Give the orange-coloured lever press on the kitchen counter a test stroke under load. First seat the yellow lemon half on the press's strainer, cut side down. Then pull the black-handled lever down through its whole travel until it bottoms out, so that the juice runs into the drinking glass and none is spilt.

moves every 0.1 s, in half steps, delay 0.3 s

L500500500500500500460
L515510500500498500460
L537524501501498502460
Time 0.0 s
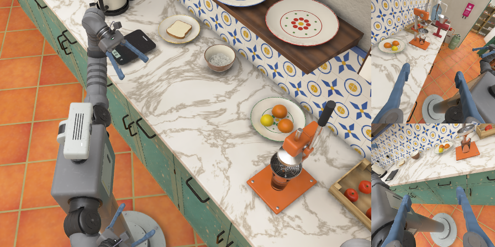C556 R451821366541551576576527441124e423865285 L443786511563551441437489423124e385828581

L568542501501494502460
L595558500501492504500
L612568500501492504500
L618572500501492504500
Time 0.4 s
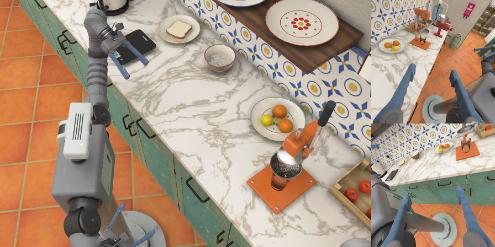C556 R451821366541551576576527441124e423865285 L448789511563551442438489422084e387830581

L620574500501490504500
L620576500503490503500
L620576500501490504500
L620576501501490504500
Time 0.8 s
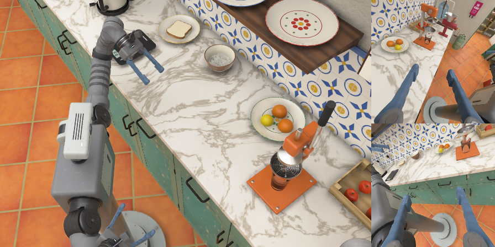C556 R451821366541551576576527441124e423865285 L467800511565553445442488420079e391833582

L620576501501490504500
L620574501503488503500
L612570502502490501500
L598560501502490501500
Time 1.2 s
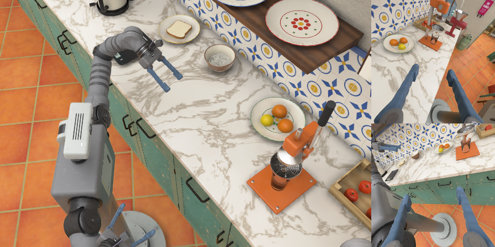C556 R451821366541551576576527441124e423865285 L487813511566556449446487417079e391830581

L570542500
L539522500
L516508500
hold
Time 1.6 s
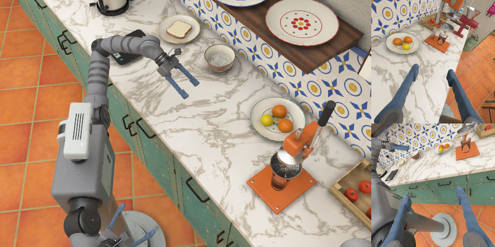C556 R451821366541551576576527441124e423865285 L503823511567558453451487414079e392819579

hold
hold
hold
L502498499498500499500
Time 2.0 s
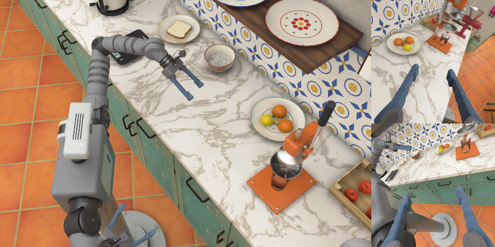C556 R451821366541551576576527441124e423865285 L505824511568557454451487414079e393818579

L504494499495502495500
L508488498490506492500
L512480499482508486500e500534508
L519472501476510479500e496540509
L526462504468512473500e497550511
L534450510463512468500e503560512
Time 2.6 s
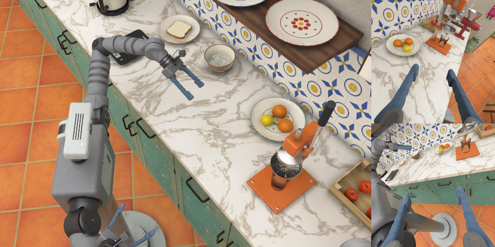C556 R451821366541551576576527441124e423865285 L506823511568554450450486415079e393821580

L544442517457508462500e509570510
L553434529451502457500e517578508
L563432541449496454500e524584506
L577436556447488454500e536588503
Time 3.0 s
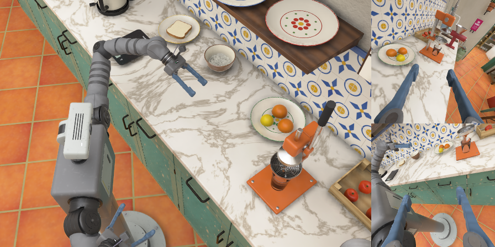C556 R451821366541551576576527441124e423865285 L510816512571533438441479422079e393829581

L591446571445478457500e549588497
L606464582447468462500e562586492
L622490586449460472500e573580487
L633524581454454483500e584572480
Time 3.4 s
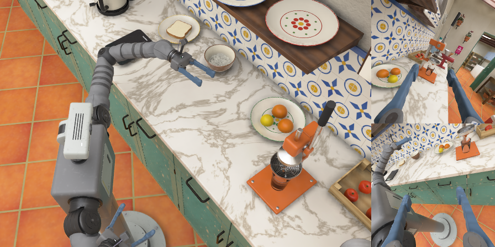C556 R451821366541551576576527441124e423865285 L521806519576496436437473427079e398843582

L644556568462450498500e594562473
L651590547474448511500e601548467
L652620520486450526500e606534462
L644642489498454538500e609520457
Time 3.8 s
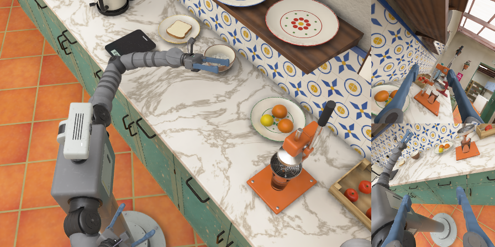C556 R451821366541551576576527441124e423865285 L540804532585467458448461424079e411856579

L629654464510460545500e608506453
L611660442522468552500e603492452
L589658429531474556500
L567650425538482558500
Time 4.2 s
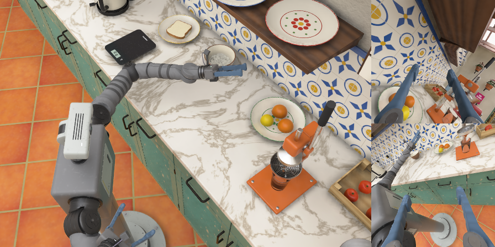C556 R451821366541551576576527441124e422865285 L565823536596477485475450417079e429860573

L547636426543488555500e580464452
L528620435545492552500e571460455
L514602445543496547500e562458459
L505582455540498541500e551462464
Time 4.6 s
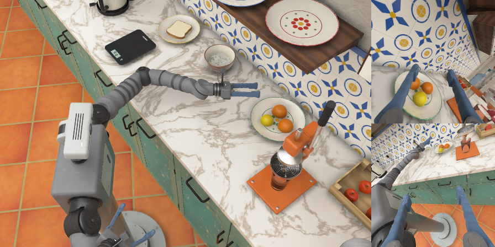C556 R451821366541551576576527441124e422865285 L580848525600508498502461408079e444857564

L500564467536500534500e541466468
L496548476530500527500e533472475
L496532485522500519500e522478482
L498518492
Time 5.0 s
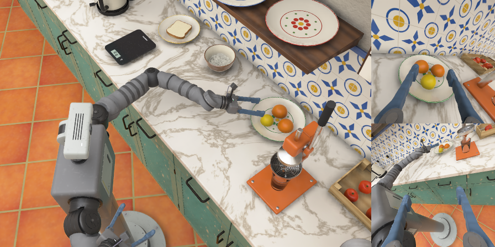C556 R451821366541551576576527441124e423865285 L582865515594533506511487401079e453851558

L499508496506500507500
hold
hold
hold
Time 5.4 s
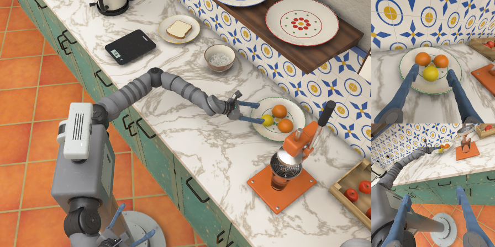C556 R451821366541551576576527441124e423865285 L582870513590541510511499401079e456849556

L519514503
L541528506
L556544508
L558548509
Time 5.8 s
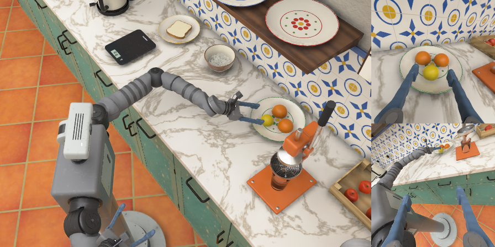C556 R451821366541551576576527441124e423865285 L582870513590542510511500401079e456848555

L550546508
L538540504
L528536503
L521532503
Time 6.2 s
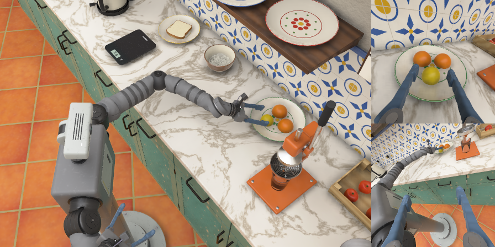C556 R451821366541551576576527441124e423865285 L590877514590543510511500401079e461851550

L513524503
hold
hold
L500500500500500500476
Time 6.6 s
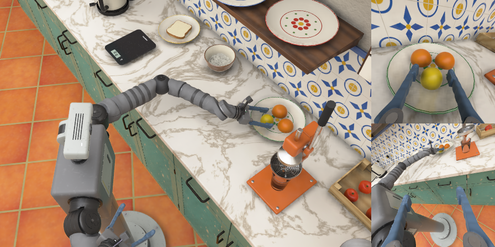C556 R451821366541551576576527441124e423865285 L595883515590543510511500401079e463854547

hold
hold
L500500500
hold
hold
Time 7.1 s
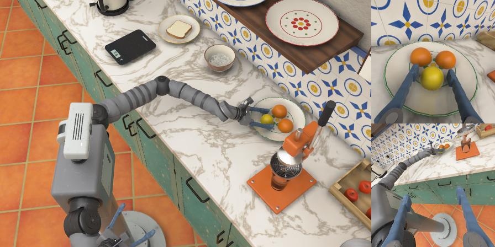C556 R451821366541551576576527441124e423865285 L596884515590543510511500401079e463854547

L500500500500500500492
hold
hold
L488476495
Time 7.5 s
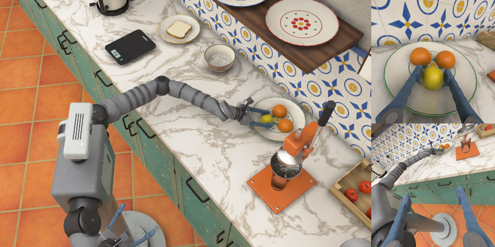C556 R451821366541551576576527441124e423865285 L596884515590542510511500401058e463854547

L478452485500500500506
L466426474500502500500
L461418461500504500500
L459412447500510500500
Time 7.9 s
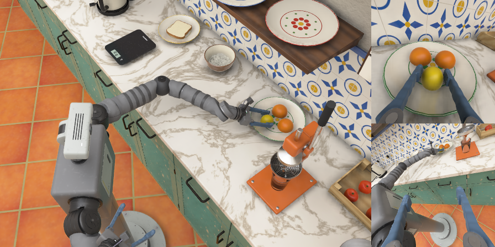C556 R451821366541551576576527441124e423865285 L595882514590542510511500401057e463853548

L457410431500514500500
L458412412500520500500
L459414399500524500500
L461416390500528500500
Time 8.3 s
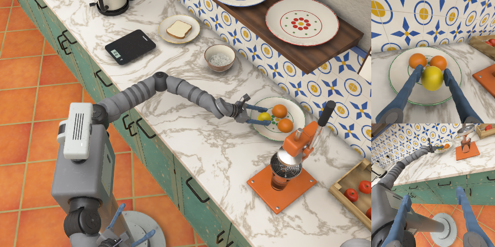C556 R451821366541551576576527441124e423865285 L589869508590542507508500400058e461847550

L461418384500528500500
L462426380500528500500
L466430377500526500500
L469438374500524500500
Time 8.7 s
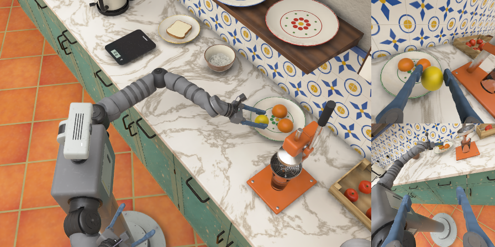C556 R451821366541551576576527441124e423865285 L582855491591542495495500400058e462841549

L472444369500520500500e532460450
L473450366500518500500
L477458365498516501500
L480464367498514501500
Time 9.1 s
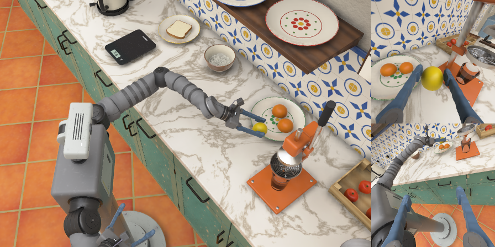C556 R451821366541551576576527441124e423865285 L576844471589542482480500402058e467835543

L483470372500512500500
L486476392500510500500
L491484418
L496490452500504500500
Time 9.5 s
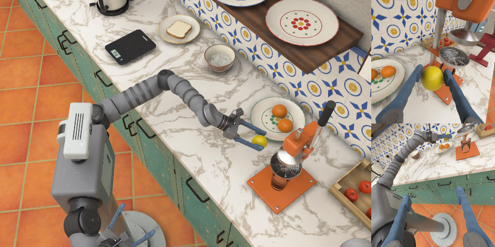C556 R451821366541551576576527441124e423865285 L573837449587542474472500404058e473830532

hold
hold
hold
hold
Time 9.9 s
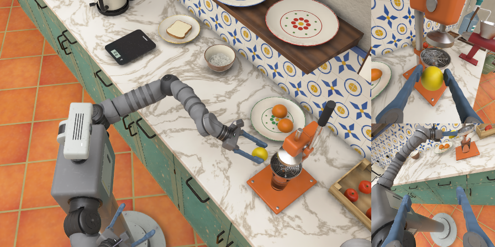C556 R451821366541551576576527441124e423865285 L571834436586542472469500405058e476828525

L521500492
L542500485
L562500477
L573498472
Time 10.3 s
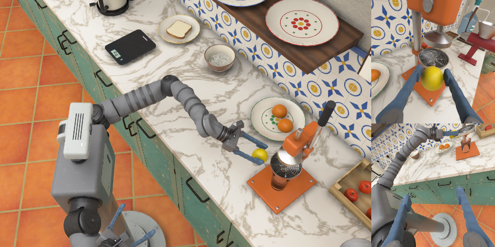C556 R451821366541551576576527441124e423865285 L572834435586542471468500405058e476828524

L578496473
L579498471
L573500472
L564502477
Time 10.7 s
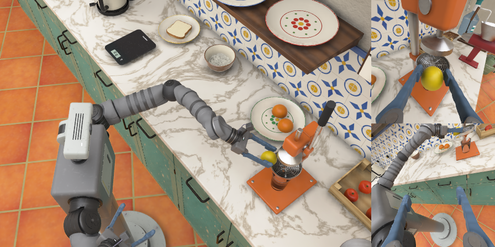C556 R451821366541551576576527441124e423865285 L583834431586543471468500405058e479828515

L547508483
L530516490
L519522493
L511526495500500500510
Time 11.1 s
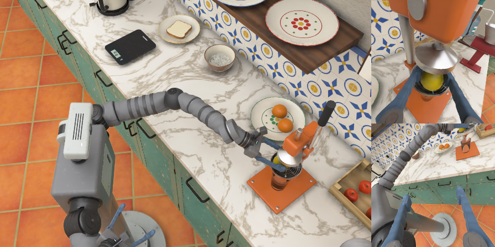C556 R451821366541551576576527441124e423865285 L594834427586543471468500405058e482828503

L506520498500500500500
hold
hold
hold
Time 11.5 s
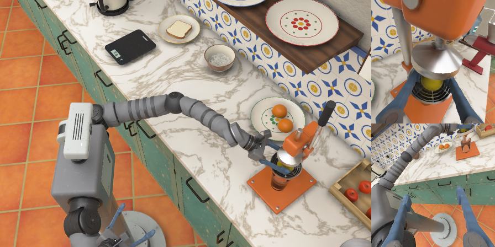C556 R451821366541551576576527441124e423865285 L597838426586543471468500405065e482830501

hold
R519490508504502493460 L483488507
R541480514506502484460 L462476514
R564468524512504474460 L434464524
R582460528514504465460 L413462531
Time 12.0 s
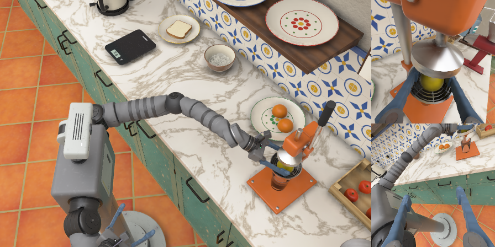C556 R452821366541550576576527441124e423865285 L596838426586542471468500405068e482830502

R591454532517506461460 L398462543
R596450535516506459474 L389462558e463474605
R598450536518508458500 L390462576e455474613
R598448536518508458500 L398466591e448478615
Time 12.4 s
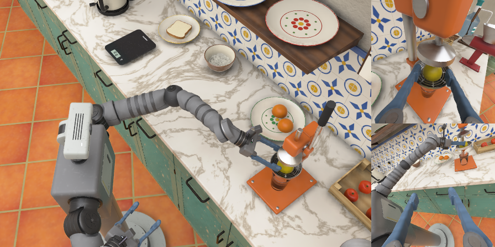C556 R464815370550537578579518441084e426867287 L584832431586542471468500405068e479828514

R598450534518508460500 L411472602
R594450533518506460500e557538543 L422476603
R584456530518506464500 L437482589
R571464525515506469500 L454488568
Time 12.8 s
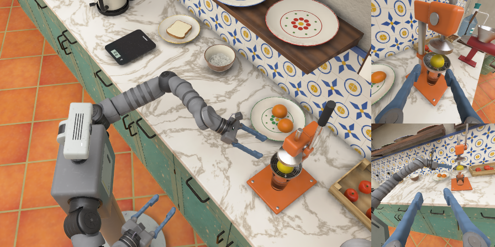C556 R480807376559517579579506439058e433871291 L567826445586542471468500405068e471825533

R545476515 L472492543
hold
hold
hold
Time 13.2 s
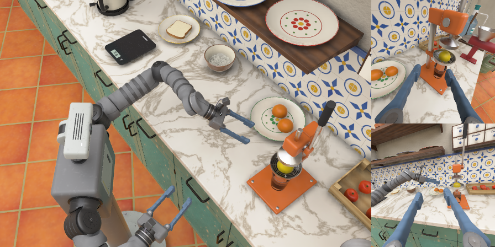C556 R492801381563500578578497437058e441877297 L558823457586542471468500405068e464824545

R500500500499500498500
hold
hold
hold
R501500502
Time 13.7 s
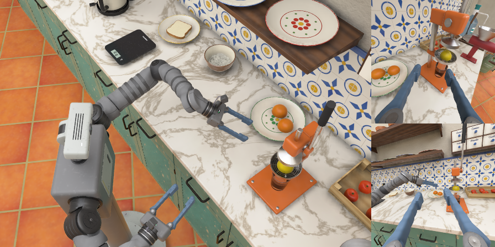C556 R493800381563499577577496437058e441877298 L557823458586542471468500405068e463824545

R500496506502496499500
R500488515503492497500
R501478527505484495500e519496509
R499466537508478492500e526490512
R501454549512470489500e533486516
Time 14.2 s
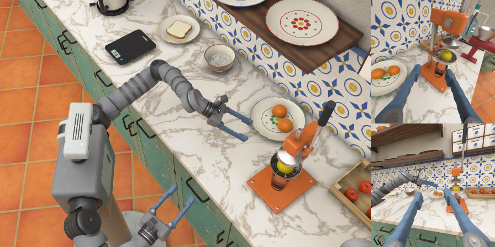C556 R493799382562498579578496438058e442877298 L557823458586542471468500405068e463824545

R501440558515464486500e543484524
R503426565520460482500e551478530
R506414569526458483500e559472534
R512404571531460484500e562466540
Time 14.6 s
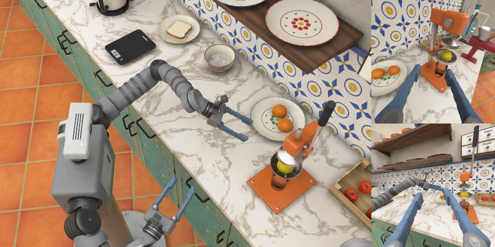C556 R493792389549490587587494450058e447875301 L557823458586542471468500405068e463824545

R523396572538462486500e566458545
R538388575541466489500e568450548
R557386574544474495500e568440553
R580390576546484500500e566432555
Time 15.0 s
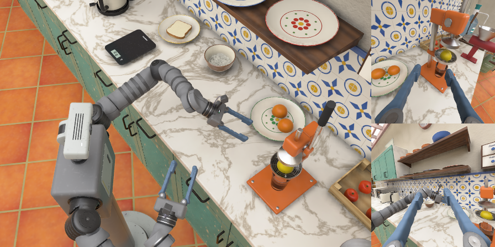C556 R495777401526473593595492471058e457869307 L557823458586542471468500405068e463824545

R605400578543494507500e563424558
R631414581540506512500e556416558
R656432581534520518500e550406557
R674452578526534520500e542400557
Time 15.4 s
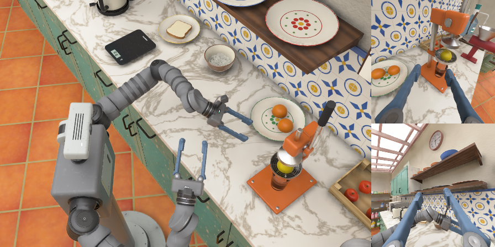C556 R506759414514451586598496482058e469858316 L557823458586542471468500405068e463824545

R686474571518546522500e533396555
R691494559509554525500e524392552
R691510541502562524500e515390548
R685522518493570522500e508388546
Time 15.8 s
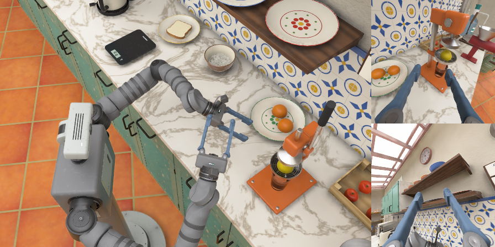C556 R532749427530439574595509469058e477843327 L557823458586542471468500405068e463824545

R672528492489574520500e500392541
R655528470484574517500e494398539
R634524450481572515500e489406538
R611516436481568513500e486414535
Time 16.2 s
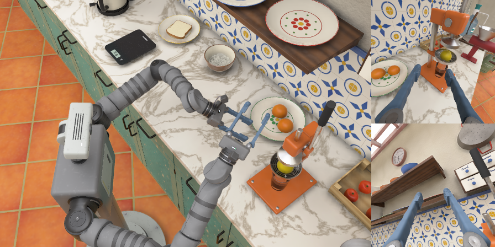C556 R562752432560445558577519438058e479827335 L557823458586542471468500405068e463824545

R589510431482562511500e485424531
R569502430484554508500
R550498437485546506500
R536496447489536505500
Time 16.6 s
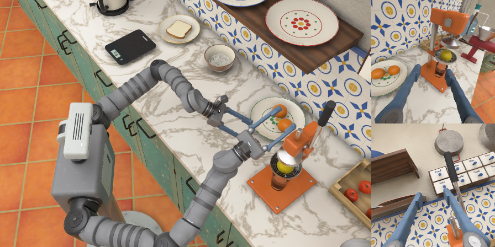C556 R582755423582454536547515413058e478814341 L557823458586542471468500405068e463824545

R521498463493524504500e493472512
R511498479
R504500491498506501500
hold
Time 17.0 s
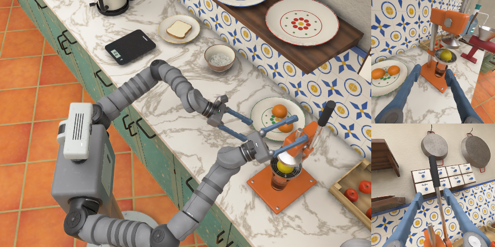C556 R589754414589459520526510404058e477807344 L557823458586542471468500405068e463824545

hold
hold
R519490503
R539480506
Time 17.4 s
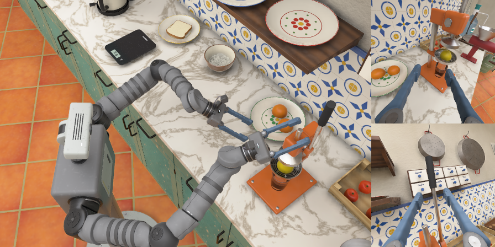C556 R590754413589459518523509403058e476806344 L557823458586542471468500405068e463824545

R563470512
R574464516
R576462515
R572464514501500502460
R559472511500500500460
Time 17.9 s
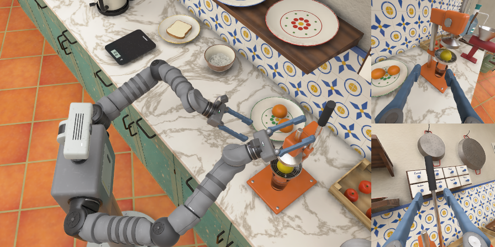C556 R597751414589459518524509403058e478805355 L557823458586542471468500405068e463824545

R539476508500500500460
R520486505
R507492502500500500460
hold
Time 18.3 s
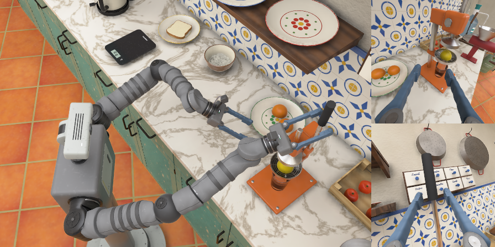C556 R608745417589459518524509403058e479804377 L557823458586542471468500405068e463824545

hold
hold
hold
hold
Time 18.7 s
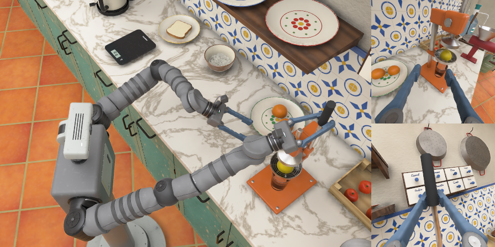C556 R610744417589459519524509403018e478804384 L557823458586542471468500405068e463824545

hold
R494504491505504503494
R482506480507508504500
R471510468512510507500
